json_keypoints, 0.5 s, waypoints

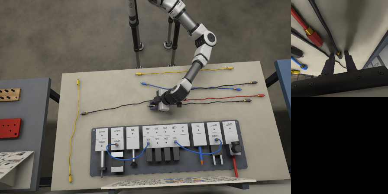R 756 -59 16, -1 -58 -82, 100 -3 1, 27. Base. Camera 1089 -66 1110, -33 -3 -94, 5 100 -4
{"arm": {"points": [757.9, 10.0, 113.7, 732.5, -58.3, 15.5, 779.9, -59.8, 15.8]}, "base": [0.0, 0.0, 0.000]}

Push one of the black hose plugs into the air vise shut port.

{"arm": {"points": [757.8, 9.6, 111.9, 746.0, -58.9, 13.5, 766.0, -59.5, 13.6]}, "base": [-0.4, -0.2, 0.000]}
